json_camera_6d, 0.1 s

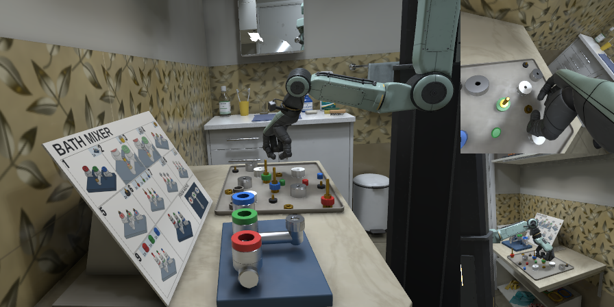R 160 21 1063, 14 99 9, -45 -2 89, 15, tips 22 32 129, 23 80 131, 8 52 90, -13 49 79. Base. Camera 337, -7 -97 -23
{"arm": {"position": [0.160, 0.021, 1.063], "rotation": [-0.884, 0.166, -0.437, -0.446, -0.017, 0.895], "gripper": 0.015, "thumb": [0.022, 0.032, 0.129], "index": [0.023, 0.080, 0.131], "middle": [0.008, 0.052, 0.090], "ring": [-0.013, 0.049, 0.079]}, "base": [0.000, 0.000, 0.000]}

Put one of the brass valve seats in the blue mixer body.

{"arm": {"position": [0.161, 0.034, 1.070], "rotation": [-0.884, 0.166, -0.437, -0.446, -0.017, 0.895], "gripper": 0.016, "thumb": [0.022, 0.031, 0.129], "index": [0.023, 0.081, 0.131], "middle": [0.008, 0.052, 0.090], "ring": [-0.013, 0.049, 0.079]}, "base": [0.000, 0.000, 0.000]}
